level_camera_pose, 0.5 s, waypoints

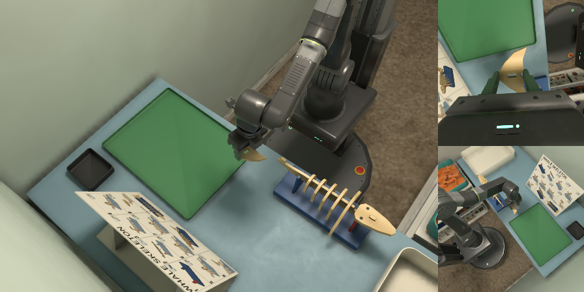R 9 1016 606, -8 100 2, 77 5 63, 51. Base. Camera 1185, -6 85 52, 100 7 0
R502754401492600502577505563051 B500500500

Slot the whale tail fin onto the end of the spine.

R513749400488599500529503596039
